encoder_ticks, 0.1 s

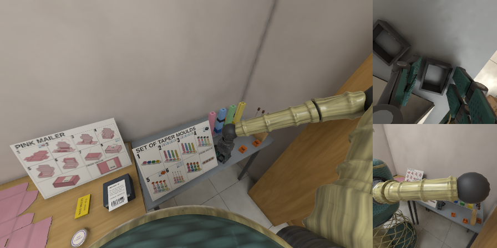R joints 120 56 32 127 -97 -55 123, 549 -305 24, 0 0 -100, -84 -54 0, 52. Torso joints 605. Base. Camera 133 -13 720, 73 -11 -67, -15 -99 0
3409,2683,2413,3496,947,1427,3442,52,605,0,0,2048

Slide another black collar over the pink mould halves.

3405,2686,2417,3495,946,1425,3440,33,605,0,0,2048
